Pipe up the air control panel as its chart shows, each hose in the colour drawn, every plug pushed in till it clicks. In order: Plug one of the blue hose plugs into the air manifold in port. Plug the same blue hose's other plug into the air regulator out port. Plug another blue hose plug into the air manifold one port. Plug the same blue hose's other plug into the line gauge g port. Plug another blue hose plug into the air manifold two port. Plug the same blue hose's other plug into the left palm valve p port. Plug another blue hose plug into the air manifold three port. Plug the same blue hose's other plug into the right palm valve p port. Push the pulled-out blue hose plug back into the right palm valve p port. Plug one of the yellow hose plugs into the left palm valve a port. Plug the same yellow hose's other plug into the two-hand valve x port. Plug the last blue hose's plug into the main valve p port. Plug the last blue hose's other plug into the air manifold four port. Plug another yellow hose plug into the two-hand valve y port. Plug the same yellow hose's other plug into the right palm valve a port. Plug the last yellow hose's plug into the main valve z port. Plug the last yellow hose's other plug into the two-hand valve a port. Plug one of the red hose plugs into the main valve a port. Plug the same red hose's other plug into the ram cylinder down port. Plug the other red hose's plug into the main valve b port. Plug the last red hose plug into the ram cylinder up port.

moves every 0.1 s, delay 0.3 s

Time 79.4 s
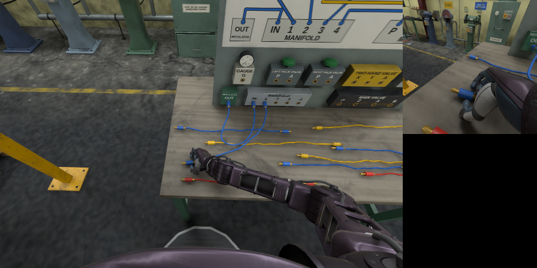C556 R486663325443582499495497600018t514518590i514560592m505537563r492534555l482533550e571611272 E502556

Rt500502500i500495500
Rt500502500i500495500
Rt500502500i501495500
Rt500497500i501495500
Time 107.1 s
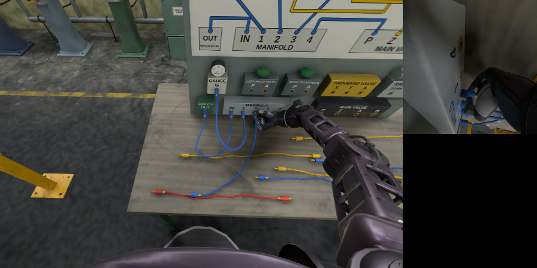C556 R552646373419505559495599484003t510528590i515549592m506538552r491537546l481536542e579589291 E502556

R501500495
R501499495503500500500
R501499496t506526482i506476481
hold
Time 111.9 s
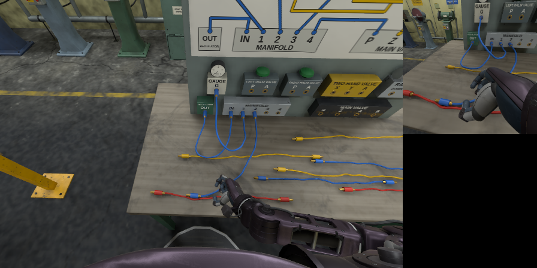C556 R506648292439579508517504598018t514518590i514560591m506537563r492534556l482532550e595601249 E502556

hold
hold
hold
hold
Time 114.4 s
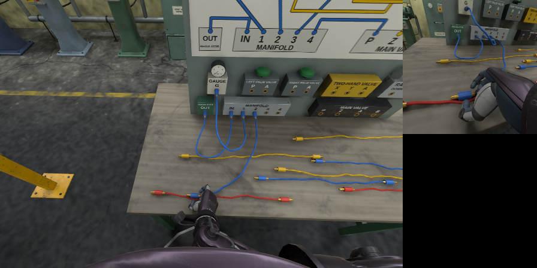C556 R492660291455582536560498580018t514518590i514560591m506537563r492534556l482532550e559625228 E502556

hold
Ri500501500e497500494
Ri500502500
Ri500502500
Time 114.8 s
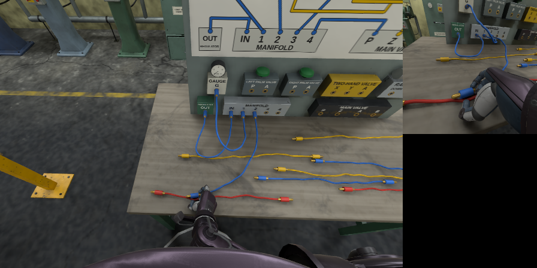C556 R492662292456582536560497580016t514519590i514559591m506537563r492533555l482532550e557625226 E502556

Rt500503500
Rt500504500
hold
hold
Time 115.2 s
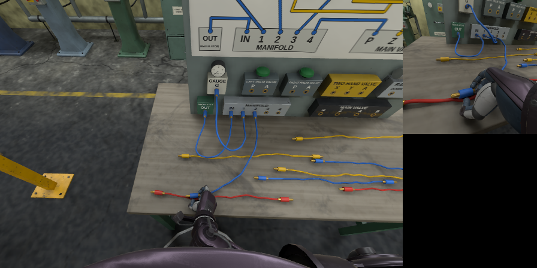C556 R492662292456582536560497580013t514522591i514559592m506537563r492533556l482532550e556625224 E502556

hold
hold
Rt500502499
Rt500504497i501494498m500499499r500500499l500500499
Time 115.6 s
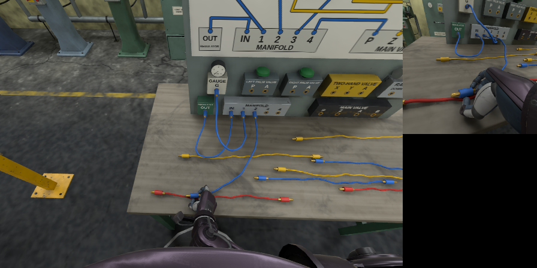C556 R492662292456582536560497580012t515523591i514559592m506537563r492533556l482532550e556625224 E502556

Rt501513493i503485494m500500497r500500498l500500498
Rt502521488i504479488m500500497r500500497
Rt503522488i504481488m500500497l501500498
Ri503483490m500500497r500500497l501501498
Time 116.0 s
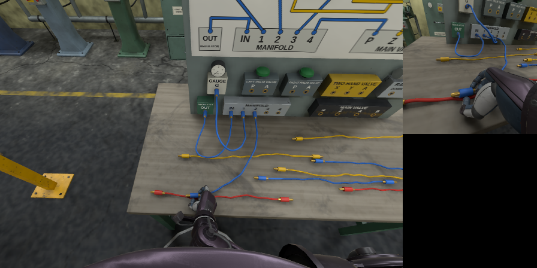C556 R492662292456582536560497580011t515524591i514558591m506537563r492533556l482533550e556625224 E502556

hold
Rt504519489m500500497l500500498e497500494
Rt504519488i504482489r500500498l500500498
Rt504520487i504481488m500500498r500500498
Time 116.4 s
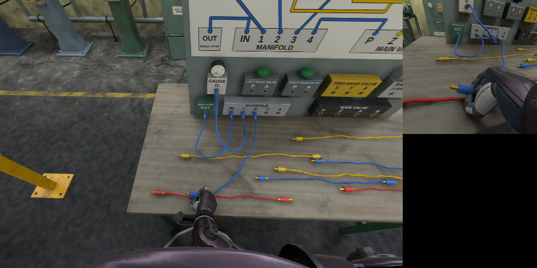C556 R492662292456582536560497580000t514531588i515551588m506537558r491534553l483533548e556625224 E502556

Ri505480488m500500498l500500498
R498500500
R498486500499498503500e500498492
R500471502497497506500t504521486i505479486m500501498r500500498l500501499e499497485
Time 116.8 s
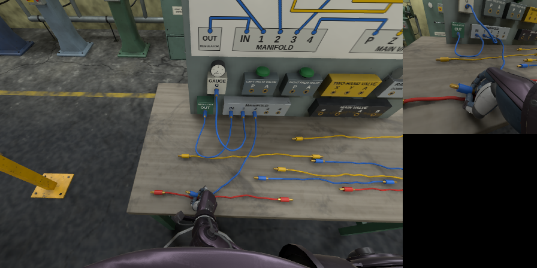C556 R492662292456582536560497580000t514532588i515551590m506537555r491534552l482533546e555625222 E502556

R505463507495497510500e504496490
R511464512493497513500r500501498l500501499e513497505
R516466517491497515500
R517470518490498515500
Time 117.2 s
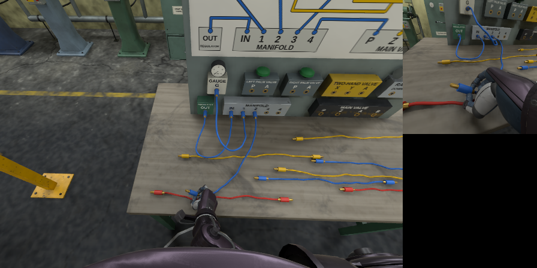C556 R492657292452581533558501582000t514532589i515551590m506537554r491534551l482533544e555625219 E502556

R511480513493499510500r500501498l500501499
hold
hold
hold
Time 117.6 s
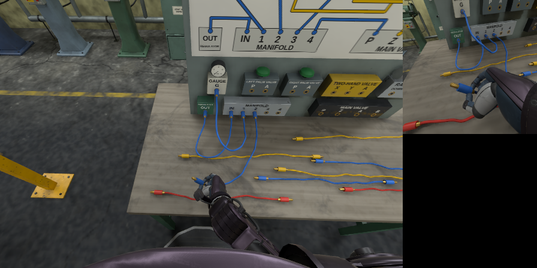C556 R497643297436573523553521582000t514532589i515551590m506538552r491535549l482534543e562624224 E502556

hold
R509490509495501506500
R518480517490502511500
R524474523487504514500
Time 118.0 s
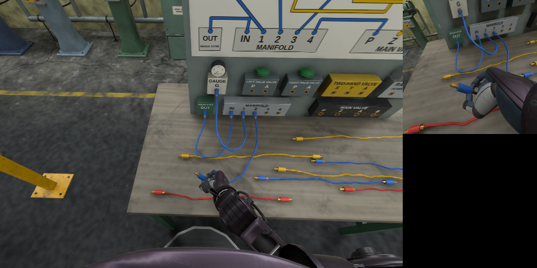C556 R498641298433572520552525582000t514532589i515551590m506538552r491536547l481535542e564623226 E502556

R525476524487505514500e526489533
R525478524487506513500e534482536
R526480524487508511500e535477535
R526482525486510511500e534474531
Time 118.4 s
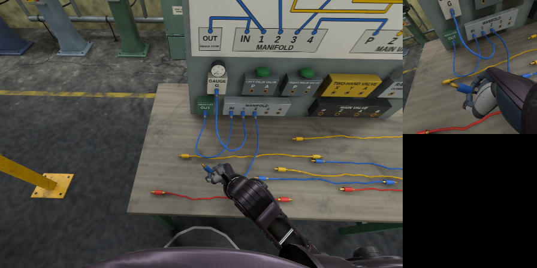C556 R504635303425565515550540577000t514532589i515551590m506538552r491536547l481535542e569622233 E502556

R526484525487511511500e531472527
R525487525487511510500e529471524
R524488526488512509500e526471522
R522490526488513509500e521472520
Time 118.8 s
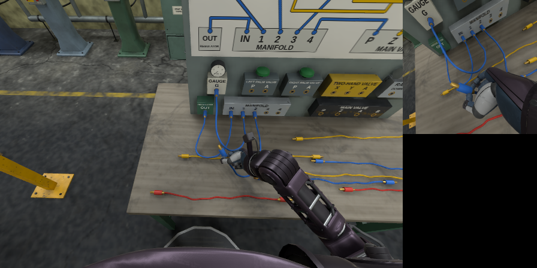C556 R514626313417554513549561562000t514532589i515551590m506538552r491536547l481535542e582614246 E502556

R521491527489514509500e518473518
R520491527489515508500e515475516
R519492527490515508500e512477516
R517492527490515508500e510478516
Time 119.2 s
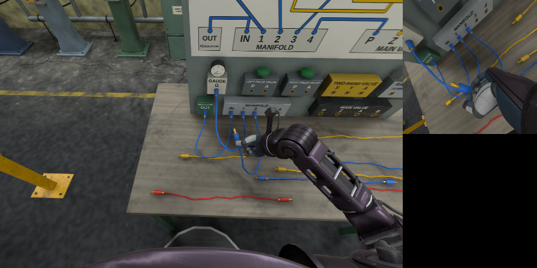C556 R524621323413545519549577542000t514532589i515551590m506538552r491536547l481535542e592603255 E502556

R516492527491516508500e506483515
R515492527491516508500e503486514
R514493527491516508500e499490515
R512494528492515507500e495495515
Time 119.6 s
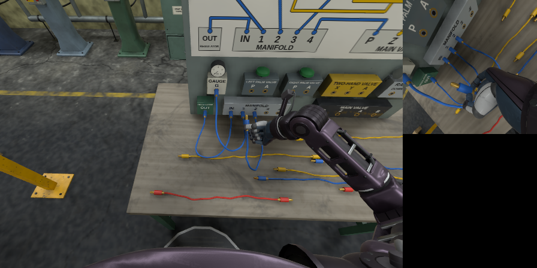C556 R532617335413538531545587520000t514532589i515551590m506538552r491536547l481535542e597593262 E502556

R510495528493515507500
R508498529494514507500
R506501529494512506500
R503505529496510504500
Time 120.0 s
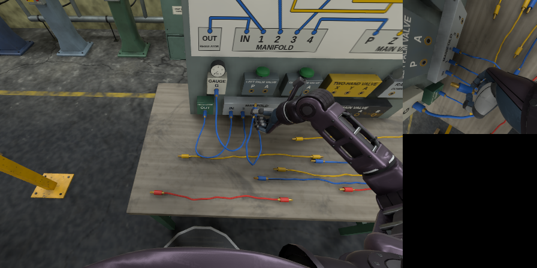C556 R538615346417533545537593500000t514532589i515551590m506538552r491536547l481535542e596589268 E502556

R500508528497508503500
R499506518498505502500
hold
hold
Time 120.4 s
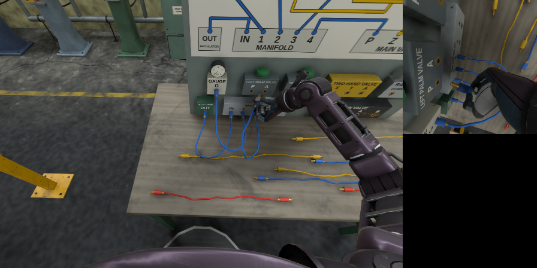C556 R541615358423530556527595486000t514532589i515551590m506538552r491536547l481535542e591591275 E502556

hold
hold
hold
hold
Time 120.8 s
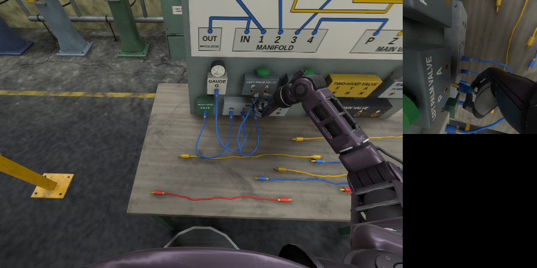C556 R541617363425530559525595483000t515532589i515551590m506538552r491536547l481535542e588592278 E502556

R499499499
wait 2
R489502502
R480505504
R482504506
R492501507
